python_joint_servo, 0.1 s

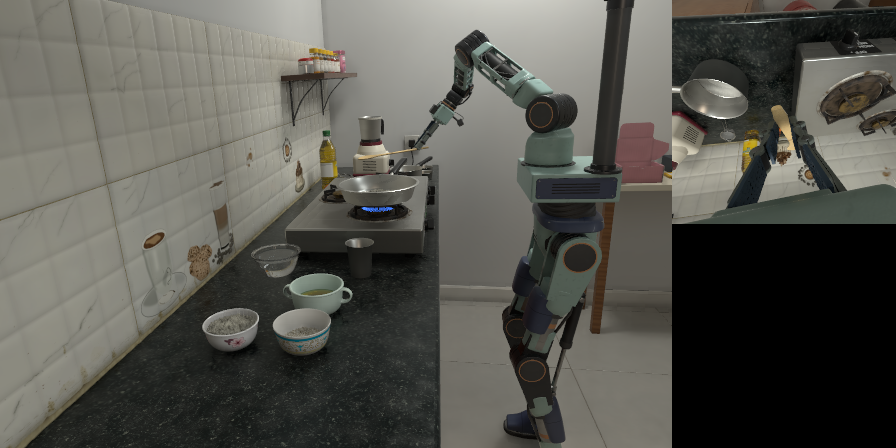R joints 41 52 -44 79 77 74 -118, 432 -519 220, 62 8 -78, -21 98 -6, 20. Torso joints 444. Base. Camera 333 1489 501, 22 -93 -29, -97 -21 -6
arm.servo_j([0.721, 0.914, -0.763, 1.371, 1.350, 1.300, -2.060])
arm.gripper.move(0.020)
torso.move(0.444)
base.move(0.000, 0.000, 0.000)

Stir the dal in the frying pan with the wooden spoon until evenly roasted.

arm.servo_j([0.570, 0.798, -0.817, 1.502, 1.229, 1.253, -2.070])
arm.gripper.move(0.000)
